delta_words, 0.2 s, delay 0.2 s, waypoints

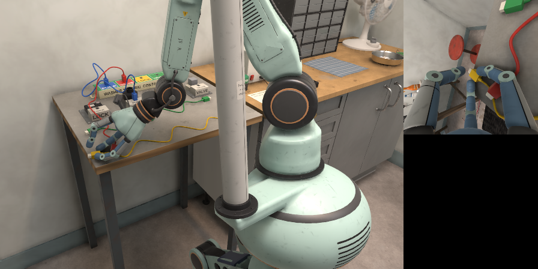R -266 486 722, -78 60 -17, 59 80 12, 25, tips 0 -20 147, 18 11 146, -18 10 147. Base. Camera 1317, 1 52 86, 100 -3 0

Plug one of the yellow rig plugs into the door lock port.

R down 7 away 1 ccw 1 open 1t500499500i500499501m501501500 B500500500
